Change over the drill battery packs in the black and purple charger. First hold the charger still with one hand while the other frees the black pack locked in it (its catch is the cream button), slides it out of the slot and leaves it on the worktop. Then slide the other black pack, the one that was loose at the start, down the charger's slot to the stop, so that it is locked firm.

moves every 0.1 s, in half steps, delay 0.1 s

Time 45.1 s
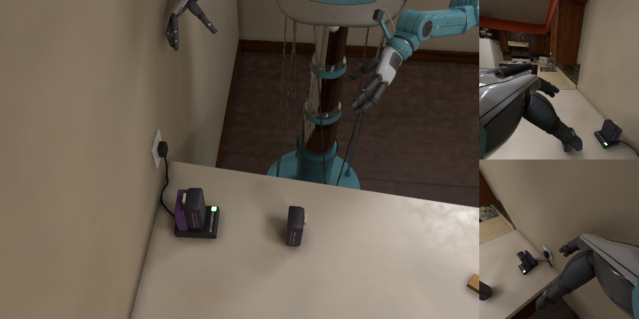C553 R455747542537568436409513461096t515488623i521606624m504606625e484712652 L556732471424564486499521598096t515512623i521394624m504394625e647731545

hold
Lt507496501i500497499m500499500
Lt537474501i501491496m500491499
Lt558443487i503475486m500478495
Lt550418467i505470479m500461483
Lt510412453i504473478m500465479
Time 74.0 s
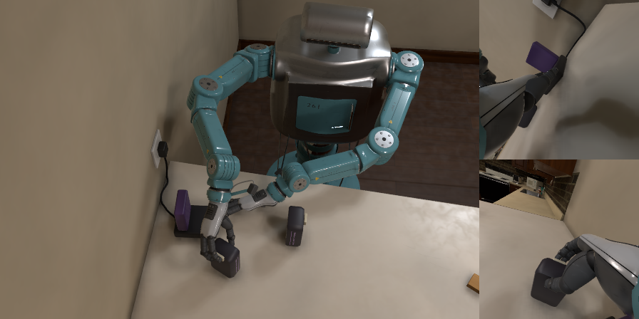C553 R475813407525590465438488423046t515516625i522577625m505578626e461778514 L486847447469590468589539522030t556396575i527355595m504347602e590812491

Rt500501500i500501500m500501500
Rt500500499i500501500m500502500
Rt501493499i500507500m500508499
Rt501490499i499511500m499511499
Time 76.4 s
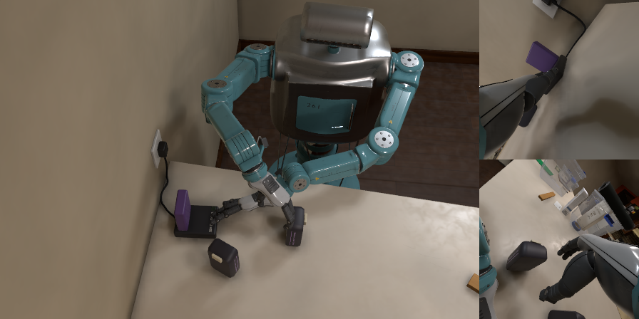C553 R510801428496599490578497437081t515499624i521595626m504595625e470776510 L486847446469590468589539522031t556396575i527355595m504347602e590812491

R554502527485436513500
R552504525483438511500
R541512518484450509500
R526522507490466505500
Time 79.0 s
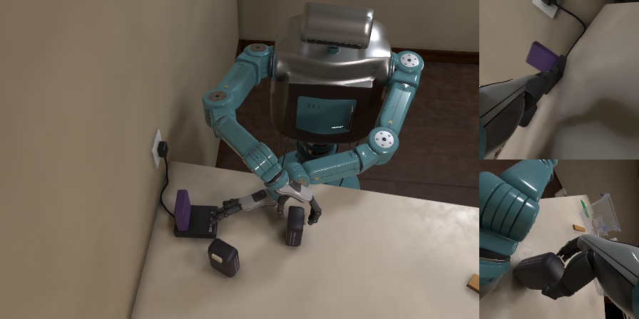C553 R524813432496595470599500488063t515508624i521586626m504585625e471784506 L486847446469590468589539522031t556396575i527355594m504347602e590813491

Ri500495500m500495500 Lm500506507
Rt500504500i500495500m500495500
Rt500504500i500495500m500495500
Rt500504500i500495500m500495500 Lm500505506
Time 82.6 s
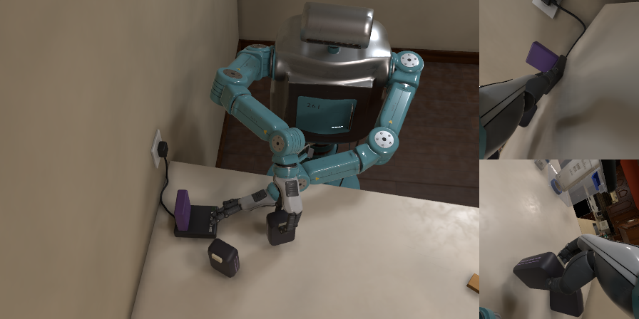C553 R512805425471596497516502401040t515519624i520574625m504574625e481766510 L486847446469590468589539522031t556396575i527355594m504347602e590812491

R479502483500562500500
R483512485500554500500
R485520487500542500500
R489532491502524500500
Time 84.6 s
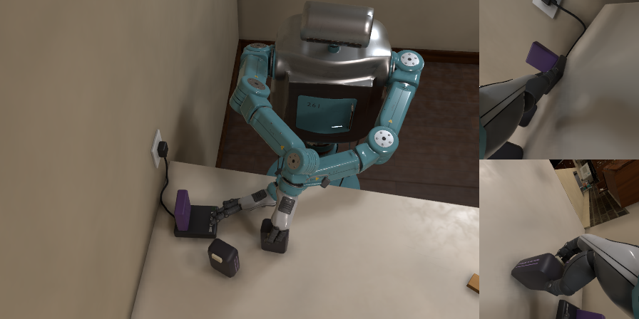C553 R509813422472596510472502404049t514514624i523577626m505578626e493771505 L486847447469590468589539522031t556396575i527355594m504346602e590812491

R498504498t500497500i500504500m500504500
Rt501492500i499511500m500510499
Ri498510500m499510499 Lm500506506
Rt501497500i498504500m499504500
R498500496t501499500i499501500m499501500
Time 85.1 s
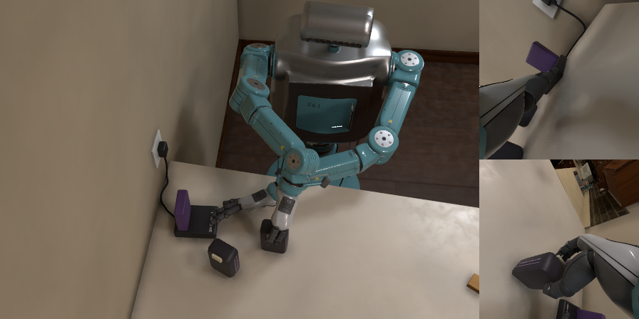C553 R509813423472596510472502404065t514507624i522587626m505588625e493771505 L486847447469590468589539522031t556396575i527355594m504347602e590812491

R502488494t501494500i499505500m500505500
R506472494500500498500t500491500i500508500m500508500
R506460494496500492500t500493500 Lm501506506
R498458496491500482500
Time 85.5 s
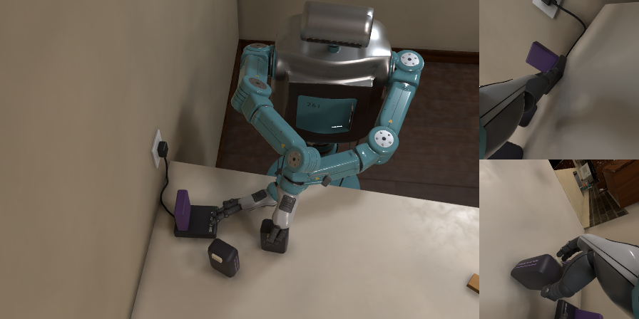C553 R509810422473596510472502404074t515502624i521591626m504592625e495770505 L486847447469590468589539522031t556396575i527355594m504347602e590812491

R484466501482502467500
R474478503475502455500
R466486508473502449500e378492543
R466492508473502447500
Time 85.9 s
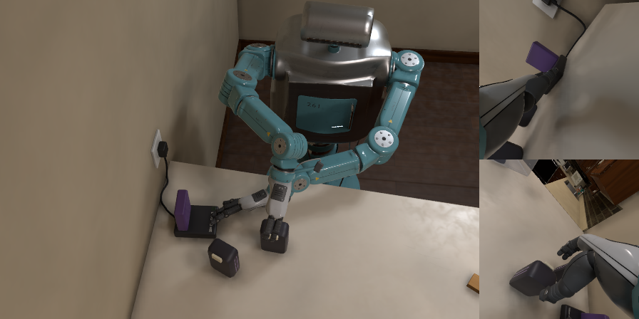C553 R508803422494600498471496404081t515499624i521594626m504595625e481766510 L486847447469590468589539522031t556396575i527355594m504347602e590812491

R468498508473502449500
R474504505475502455500
R486516503484502469500 Lm500506507
R498524498493500484500
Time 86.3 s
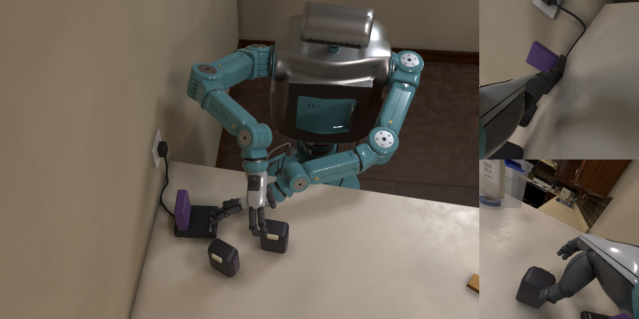C553 R503801424531592476466487407081t515499624i521594626m504595625e457771520 L486847446469590468589539522031t556396575i527355594m504347602e590812491

R504520494498500494500
R502514494
hold
hold
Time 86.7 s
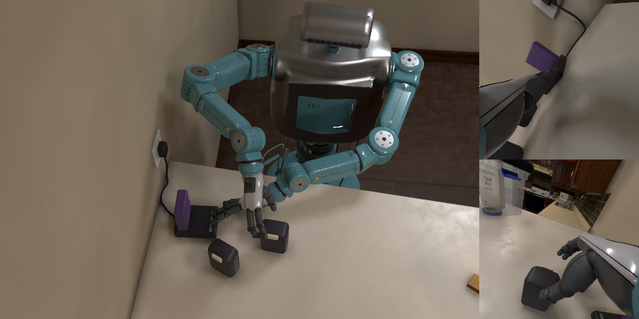C553 R504804424535590474466487407081t515499624i521594626m504595625e455773520 L486847447469590468589539522031t556396575i527355595m504346602e590812491

Li506532524
hold
R498504496 Lm501506506
R502512496500494498500
R508522496500490498500
R512534495500490500500e500508496
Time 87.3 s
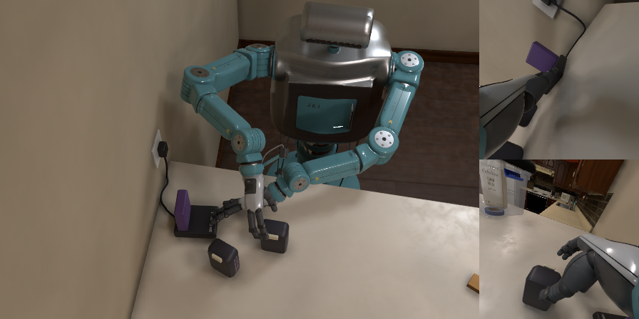C553 R505806424537590475469487406081t515499624i521594626m504595625e455774520 L486847447469590468589539522031t556396575i527355594m504347602e590812491

R516540493t500504500i500498500m500497500
R514536493t500506500i500496500m500495500
R510528493m500495500
R506518496i499500500m500499500
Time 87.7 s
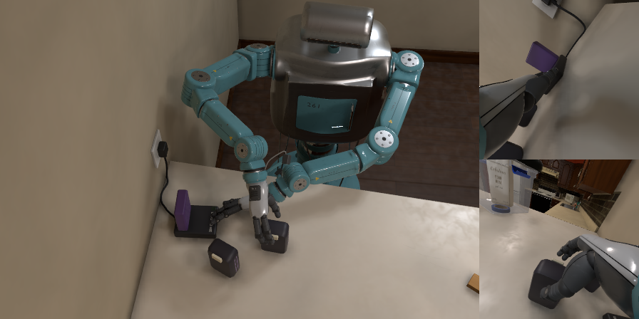C553 R508812423537590476471487405072t515504624i521591626m504591625e456776518 L486847447469590468589539522031t556396575i527355594m504347602e590812491

R502510496t500509500i500495500m500497500
R498506496t500500501i500498500m500499500
Rt500498500
Rt500502500i500499500m500497500
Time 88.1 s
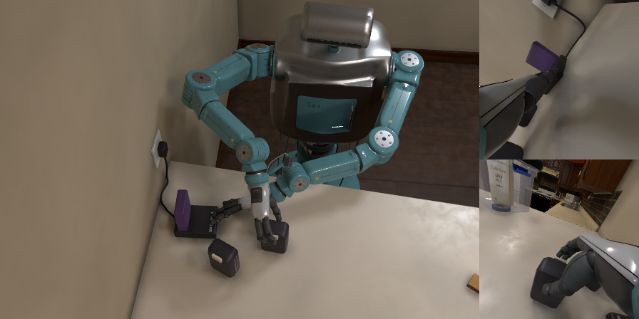C553 R509814423537590476471487405067t515507625i521588626m504589625e456776518 L486847447469590468589539522031t556396575i527355594m504347602e590812491

Rt500503500i500496500m500495500
Rt500504500m500495500
Rt500504500i500496500m500495500
Rt500504500i500496500m500495500
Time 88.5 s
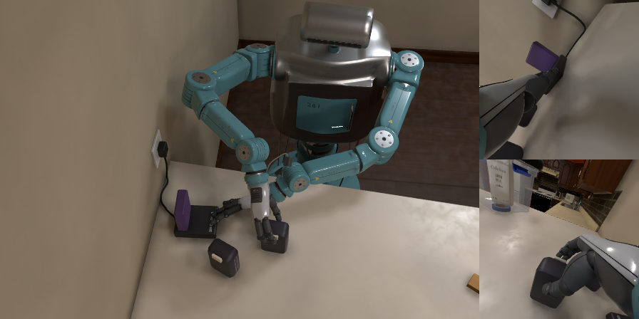C553 R509814423537590476471487405061t515509625i521585626m504584625e456776518 L486847447469590468589539522031t556396575i527355594m504347602e590812491

Rt500504500i500496500m500495500
Rt500504500i500495500m500495500
Rt500504500i500495500m500495500
Rt500504500i500495500m500495500
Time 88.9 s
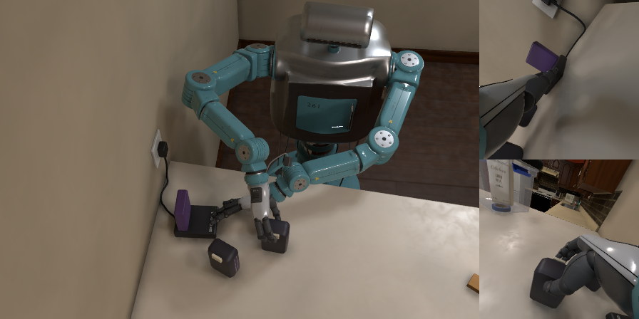C553 R509813423537590476471487405050t515514625i521579626m504578626e456776518 L486847447469590468589539522031t556396575i527355594m504347602e590812491

Rt500499500i500495500m499500500
Rt500507499i500495499m500497499 Lm500507507
Rt502525495i500485497m500492498
Rt503541487i499476493m500486496
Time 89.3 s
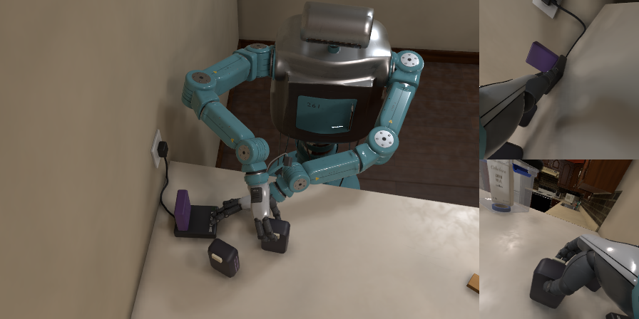C553 R509814423537590476471487405046t515515624i521576625m504577625e456776518 L486847447469590468589539522031t556396575i527355594m504347602e590812491

Rt504544484i499472491m500485495
Rt504543484i499470491m500482495 Lm501506507
R498498496
R498494496
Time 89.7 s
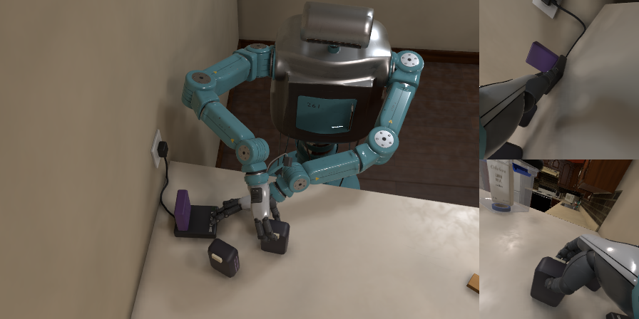C553 R509814423537590476471487405041t515519624i521574625m504575625e456776518 L486847447469590468589539522031t556396575i527355594m504347602e590812491

R498486496t504544483m501484495
R498478498 Lm501506506
R498474498
R498474498
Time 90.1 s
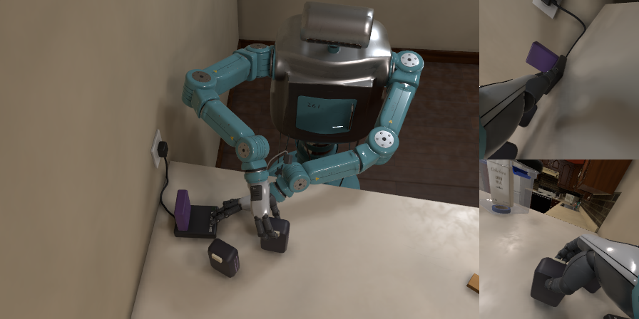C553 R509809423537590476471487405041t514518624i521573625m504574625e456775518 L486847446469590468589539522031t556396575i527355594m504347602e590812491

R498478496
R498486496
R498494496
hold
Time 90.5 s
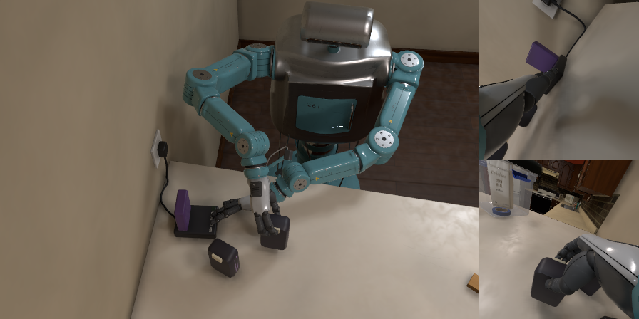C553 R509806423537590476471487405041t514518624i521573625m504574625e457774518 L486847446469590468589539522031t556396575i527355594m504347602e590812491

hold
hold
R480492505502514500500
R459480514502530500500e491472523
R437466524500546498500
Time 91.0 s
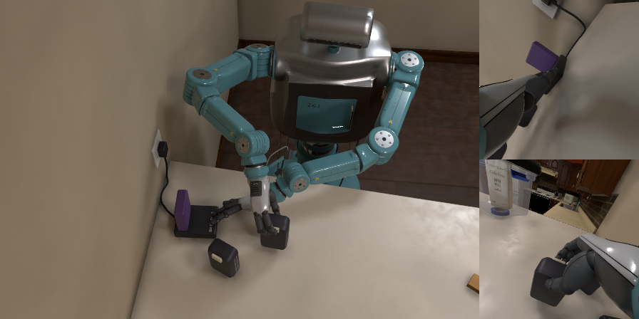C553 R508805423536590475468487406041t514518624i521573625m504574625e457773519 L486847446469590468589539522031t556396575i527355594m504347602e590812491

R425458528502558498500
R418456531502564498500
R416454533502566498500e505460524
R414454533502568500500
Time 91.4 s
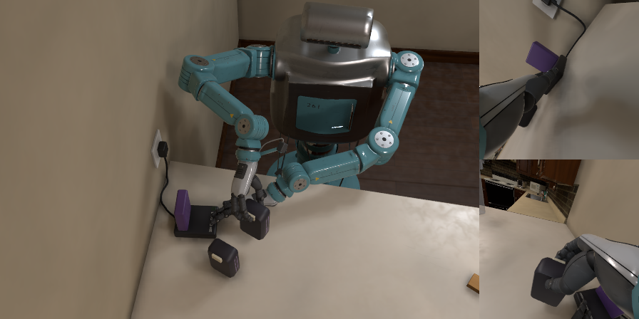C553 R493797429525589463434488426041t514518624i521573625m504574625e455766525 L486847446469590468589539522031t556396575i527355594m504347602e590812491

R416454531502568500500
R415454529502568498500t506545483
R415454529502568498500 Lm500506507
R417458529502566498500e530476496
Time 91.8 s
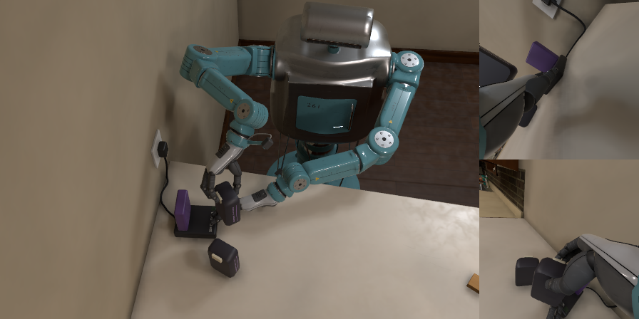C553 R472785437504589455404490472041t514518624i521573625m504574625e459758528 L486847446469590468589539522031t556396575i527355594m504347602e590812491

R423466526502560500500e530482492
R437488520500546500500e518492493 Lm501506506
R455516511500530500500
R472540504502516500500
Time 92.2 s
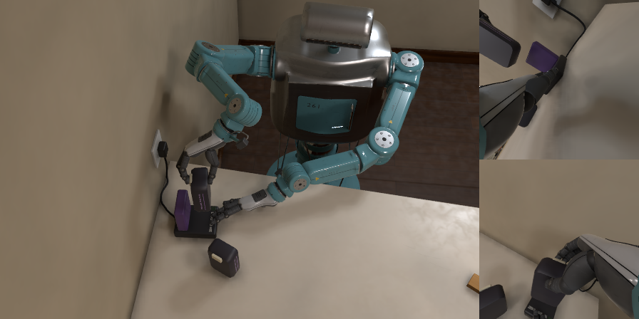C553 R458780443488589457401491508041t514518624i521573625m504574625e462756527 L486847447469590468589539522031t556396575i527355594m504346602e590813491

R484556499
R492562496
R494562496
R496556496
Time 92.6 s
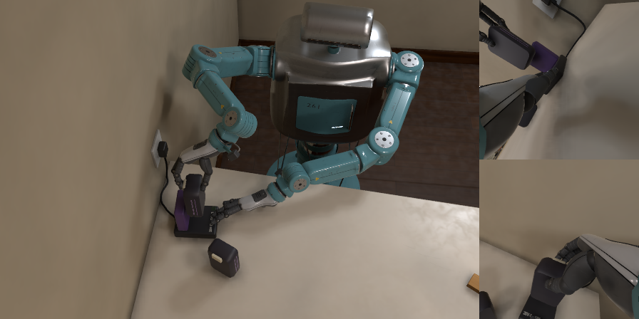C553 R454790443485590458402491515041t514518624i521573625m504574625e459760526 L486847446469590468589539522031t556396575i527355594m504347602e590813491

R498550496e488516499
R498538498e494508498
R498526498e496504500 Lm501506506
R498514498
